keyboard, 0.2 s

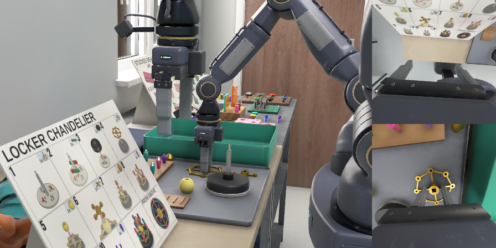R 67 437 1395, 0 100 0, 27 0 96, 37. L -13 180 824, 0 100 0, 27 0 96, 110. Base. Camera 461, 0 22 98, 100 -2 0

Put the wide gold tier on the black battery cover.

R> x37
